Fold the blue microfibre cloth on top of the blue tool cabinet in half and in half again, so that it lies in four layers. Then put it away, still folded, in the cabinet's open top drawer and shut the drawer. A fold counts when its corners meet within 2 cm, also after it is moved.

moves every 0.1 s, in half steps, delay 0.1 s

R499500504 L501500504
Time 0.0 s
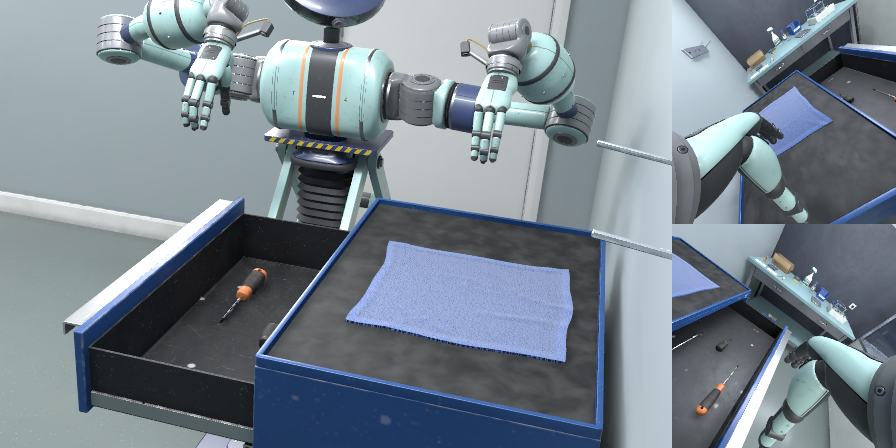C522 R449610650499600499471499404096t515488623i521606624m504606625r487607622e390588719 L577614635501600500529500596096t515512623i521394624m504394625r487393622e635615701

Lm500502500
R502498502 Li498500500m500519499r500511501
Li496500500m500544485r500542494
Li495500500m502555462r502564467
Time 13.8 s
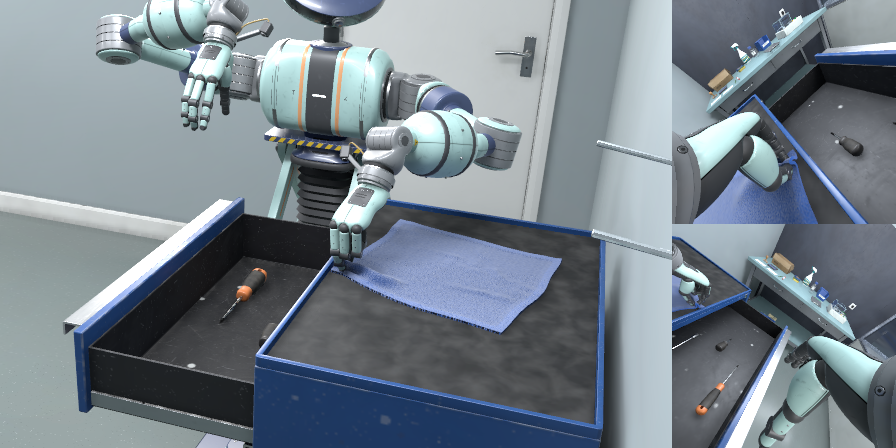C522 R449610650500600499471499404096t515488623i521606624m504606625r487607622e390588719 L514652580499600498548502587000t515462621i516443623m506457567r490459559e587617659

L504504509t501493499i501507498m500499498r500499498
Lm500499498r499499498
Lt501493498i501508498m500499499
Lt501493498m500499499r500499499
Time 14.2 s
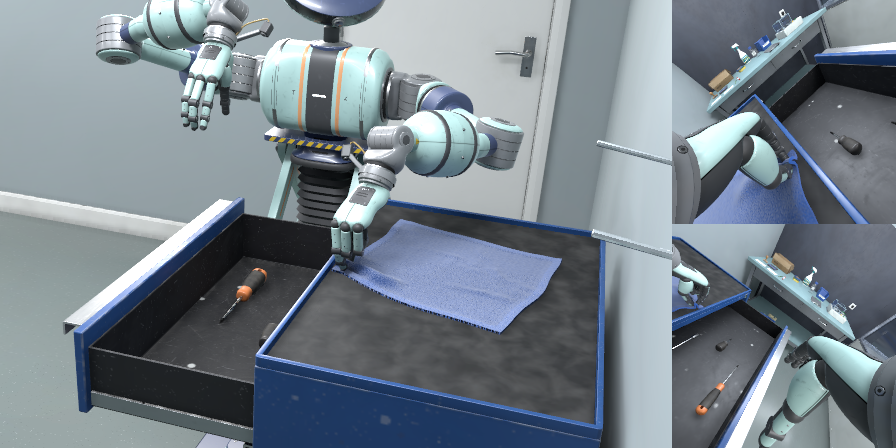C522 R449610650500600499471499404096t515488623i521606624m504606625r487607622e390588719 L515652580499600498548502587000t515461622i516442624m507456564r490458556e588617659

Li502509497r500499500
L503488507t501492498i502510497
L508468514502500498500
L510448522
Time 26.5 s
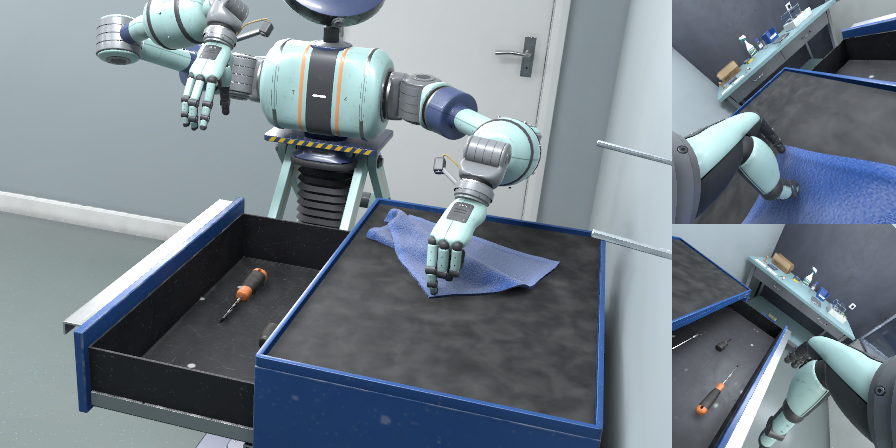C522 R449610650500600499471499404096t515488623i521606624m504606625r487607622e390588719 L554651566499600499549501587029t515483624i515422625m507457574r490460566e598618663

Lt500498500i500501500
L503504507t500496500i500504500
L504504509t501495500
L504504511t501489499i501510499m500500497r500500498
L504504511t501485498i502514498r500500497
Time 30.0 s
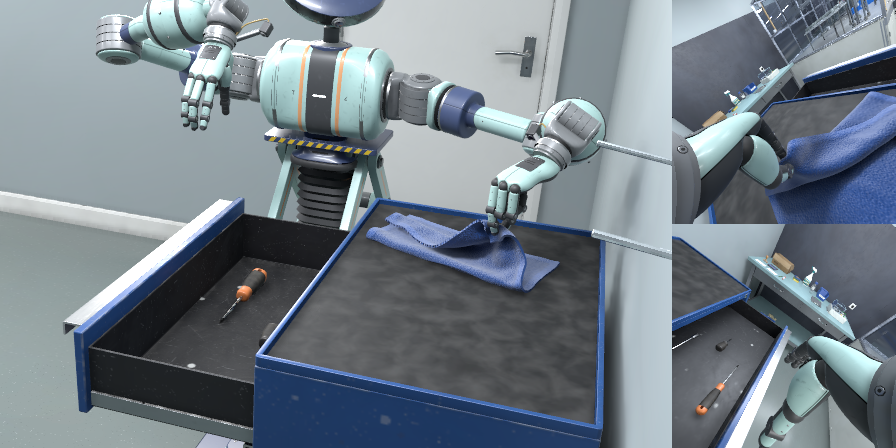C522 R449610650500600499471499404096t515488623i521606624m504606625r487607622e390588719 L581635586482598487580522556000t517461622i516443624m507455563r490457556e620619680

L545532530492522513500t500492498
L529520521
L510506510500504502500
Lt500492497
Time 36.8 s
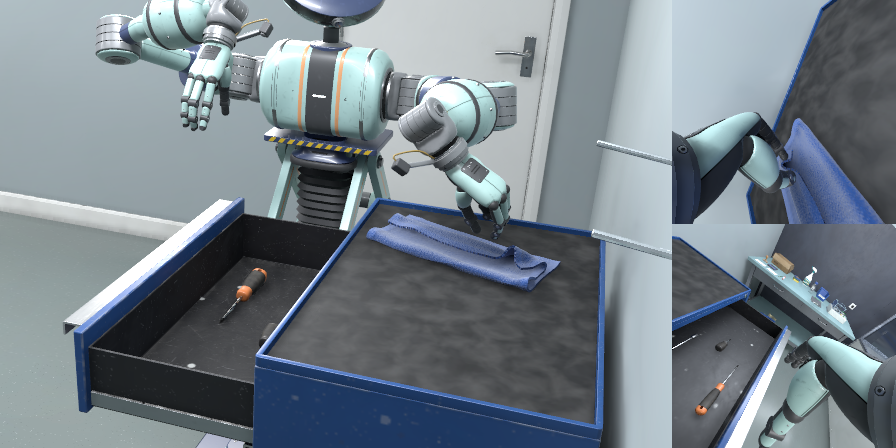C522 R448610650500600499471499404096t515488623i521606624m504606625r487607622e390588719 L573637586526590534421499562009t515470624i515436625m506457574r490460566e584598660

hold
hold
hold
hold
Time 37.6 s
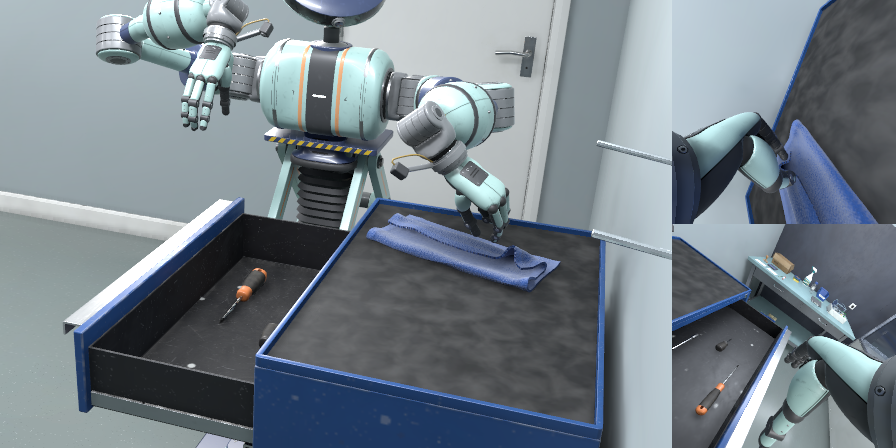C522 R449610650499600499471499404096t515488623i521606624m504606625r487607622e390588719 L573638586526590534422499562009t515470624i515436625m506457574r490460566e583599660

hold
L514512502505500497500t500498500i500502500
L528526501507498493500t500495500i500505500
L534534502508498491500t500495500
L531534506507500493500t500495500i500505500
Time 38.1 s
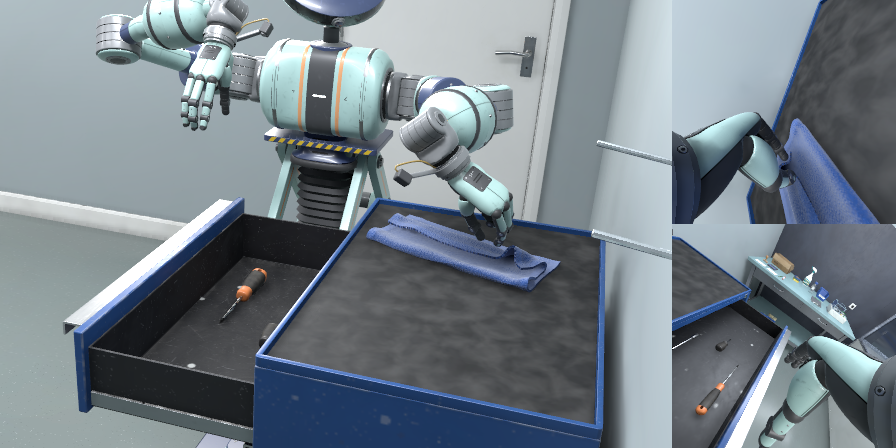C522 R449610650500600499471499404096t515488623i521606624m504606625r487607622e390588719 L576641586528589537421499562006t515469624i516438626m506457574r490460566e582601659

L525532510t500499500i500501500
L518530515t500495498i501506498m500500499r500500499
L518522522498500502500t500499500i500502500m500500501
L524512527495500503500t500499500i500502500
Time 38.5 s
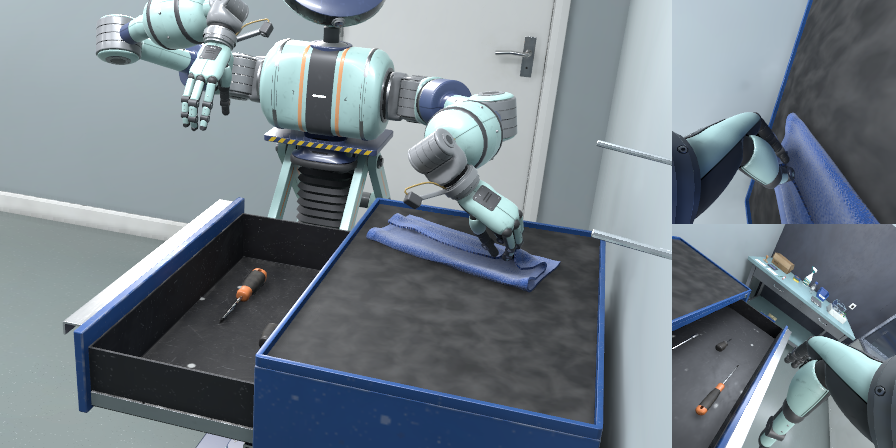C522 R449610650500600499471499404096t515488623i521606624m504606625r487607622e390588719 L581648586531587539421500562000t515464624i516443625m506457574r490460566e585604659

L525502529493500507500t501495499i501505499m500500499r500500499
L527494529488500510500t500501500i500499500m500499500r500500501e534498514
L532488528481500517500t500501501r500500501
L534486528474500522500t499502501m500500501
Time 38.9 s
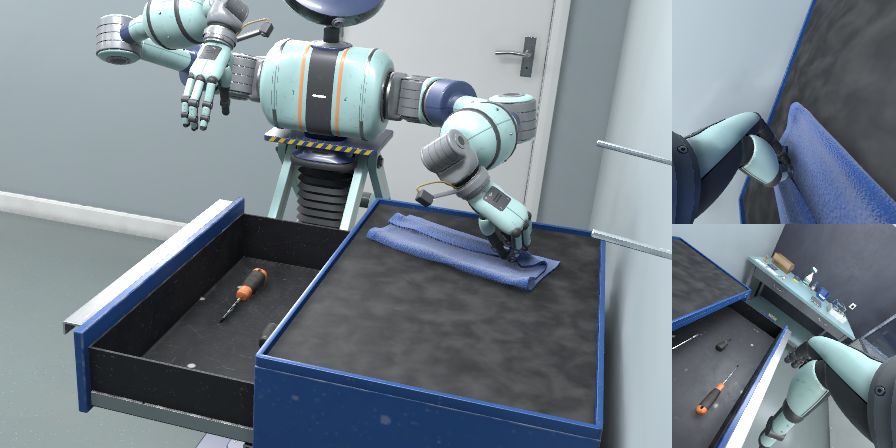C522 R449610650500600499471499404096t515488623i521606624m504606625r487607622e390588719 L586649591527590534421500562000t516461623i517447625m506457573r490460565e597604664

L536488527471500523500t500499500i500502500
L540492527471500523500t500493498i501507498m500500498r500500498
L541496530471500523500t501492497i502509497m500500497r500500497
L545498532474500522500t500502501i500497501m501500500r500500501
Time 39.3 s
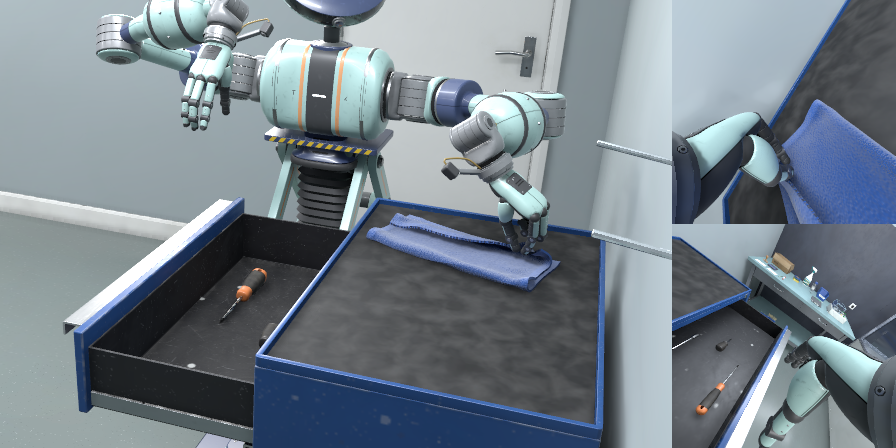C522 R449610650500600499471499404096t515488623i521606624m504606625r487607622e390588719 L593647596512598515421500562000t515461624i516447625m506457574r490460566e614606675

L547500533483500515500i499496501m500500502r500500501
L539500529493500507500m500500502
L522502516t500501500
L505500505
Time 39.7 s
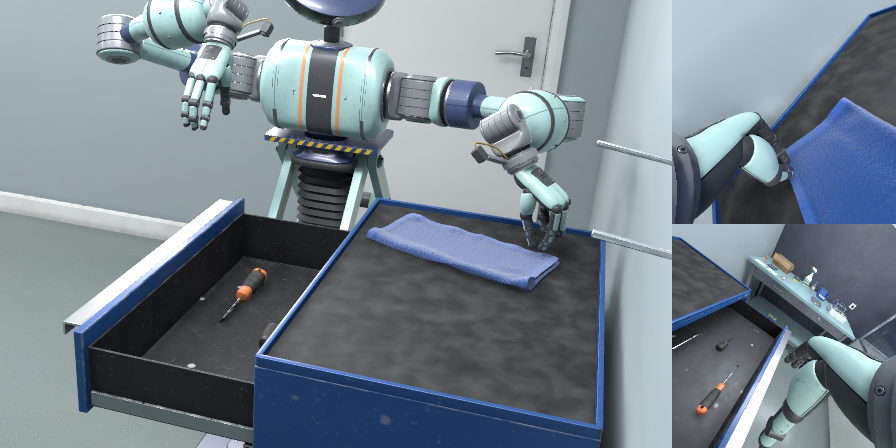C522 R449610650499600499471499404096t515488623i521606624m504606625r487607622e390588719 L602648602501600501421500562000t515463625i516444625m506456574r490460566e627610688

hold
hold
hold
R501498504 L518484522498500502500t500503500i500497500
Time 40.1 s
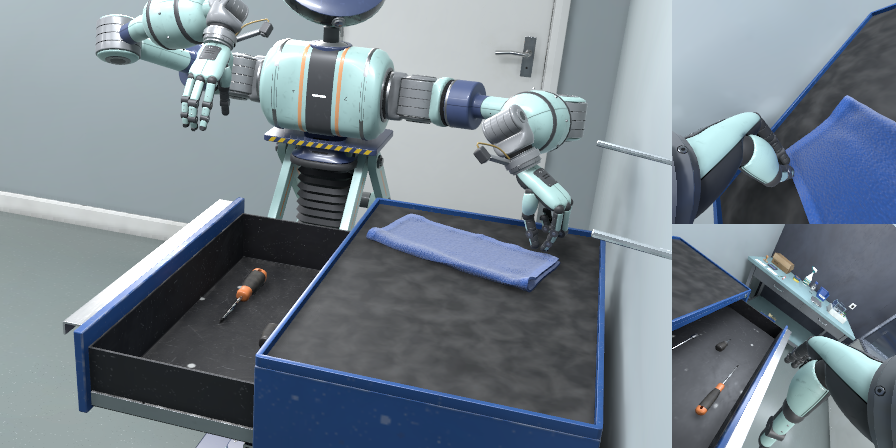C522 R448610650500600499471499404096t515488623i521606624m504606625r487607622e390588719 L602648602501600501421500562000t515463624i516444625m506456574r490460566e627610688

L529468534t500506500i499493500
L510452534498500502500t500509500i499490500
L476446522t500511500i499489500
L451456514t500511500i500489500
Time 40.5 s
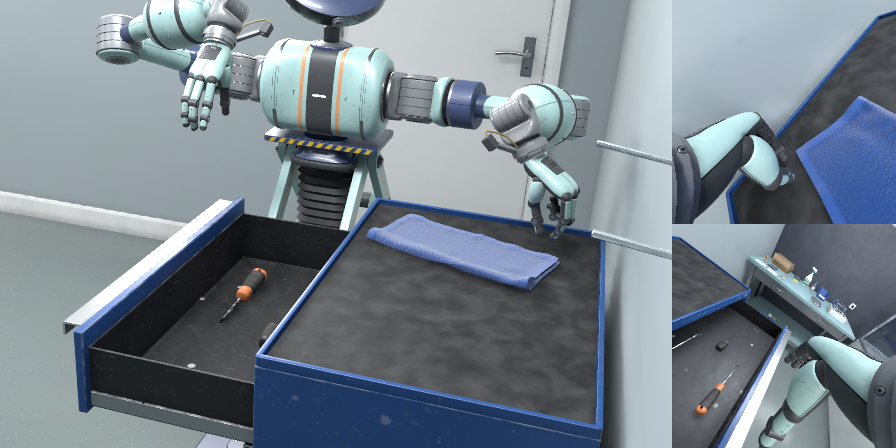C522 R449610650499600499471499404096t515488623i521606624m504606625r487607622e390588719 L605642607500600500421500562006t515468624i516439625m506456574r490460566e630610692

L448474509i500493500
L467490504
L489496504
hold
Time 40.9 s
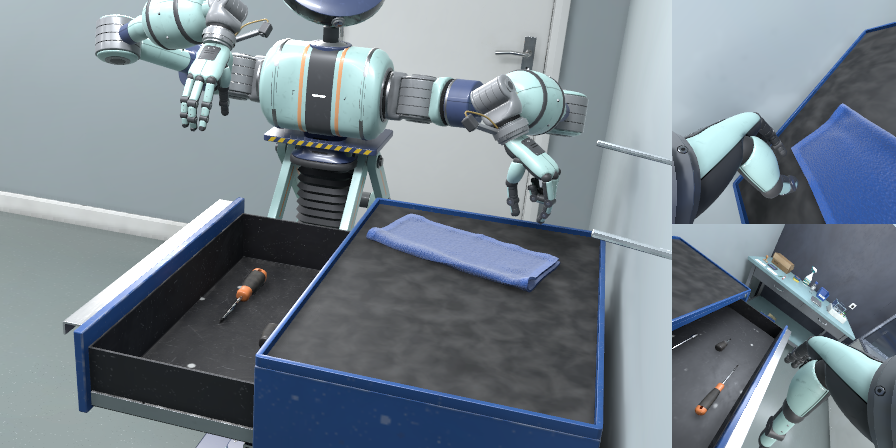C522 R448611650500600500471499404096t515488623i521606624m504606625r487607622e390588719 L595636608501600500421501562021t515478624i516428625m506456574r490460566e627608688

hold
hold
hold
L511518486500498500500
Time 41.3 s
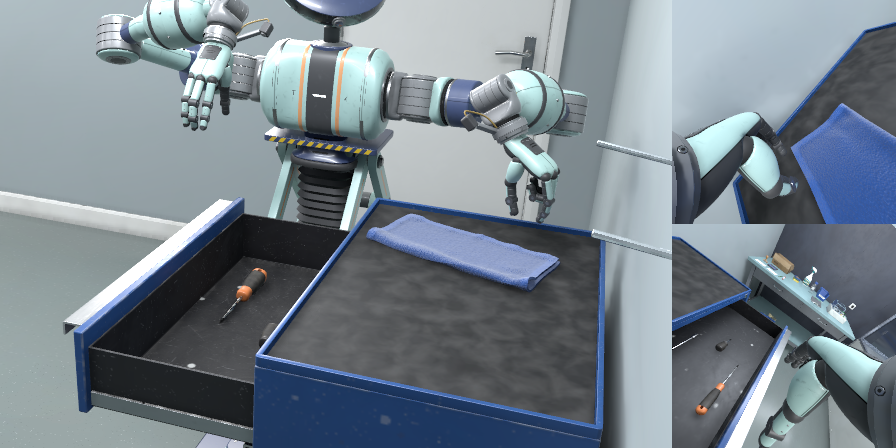C522 R448610650499600499471499404096t515488623i521606624m504606625r487607622e390588719 L595636608500600500421500562021t515479624i516428625m506456574r490460566e627608688

L520538469
L521552463498498500500
L516554466498498500500
L509548481e480504476
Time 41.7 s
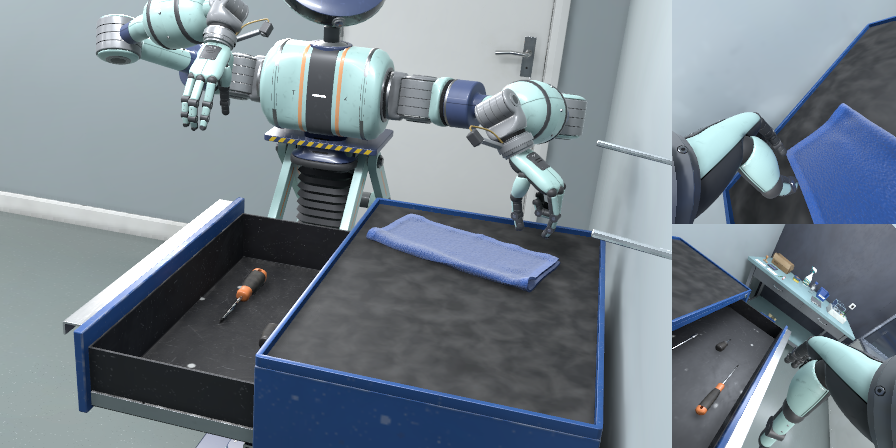C522 R449610650499600499471499404096t515488623i521606624m504606625r487607622e390588719 L598643602501600500421501561022t515479624i515428625m506456574r490460566e626609687

L505540493
L504520501
hold
L501502504
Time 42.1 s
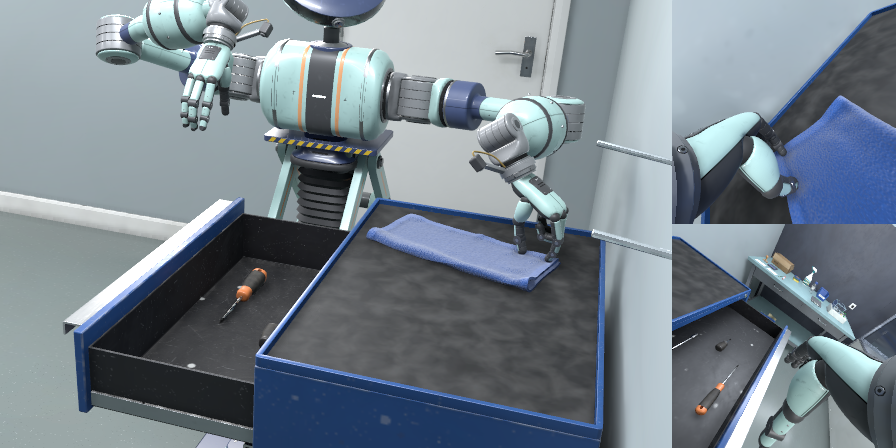C522 R448610650500600499471499404096t515488623i521606624m504606625r487607622e390588719 L600651599501600500420501560022t515479624i516429625m506456574r490460566e626611686

Li499499500
Lt500497500i499500500
L499502506t500499500
L497502508t500494499i500504499m500500499
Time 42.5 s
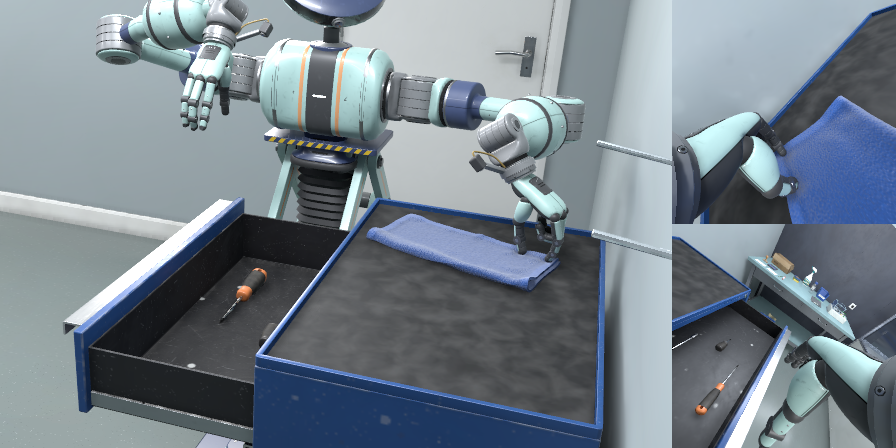C522 R448610650500600499471499404096t515488623i521606624m504606625r487607622e390588719 L600651599501600499420501560021t515479624i515428625m506456574r490460566e626611686

L497502508t501489498i502510498m500500497r500500497
L495502507t501486497i502513497
L495502507i501511498m500500497r500500497
L495500507t500491498i500507499m500500497r500500497
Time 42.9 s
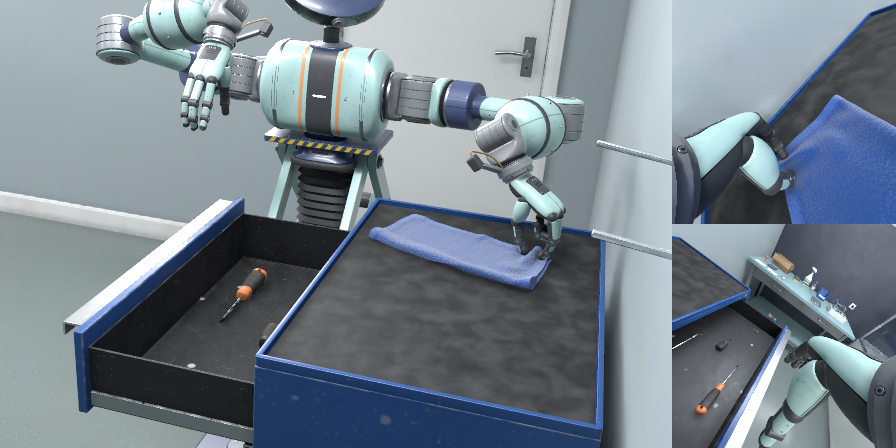C522 R448610650500600499471499404096t515488623i521606624m504606625r487607622e390588719 L598651600501600499420501560005t516468622i517438623m506456572r490460563e626611686

L495500507i500505499m500500497
L494502509t500494499i500505499m500500497r500500497
L494502509t501494499i501506499m500500497r500499497
L497502508t501494499i501506499m500500497
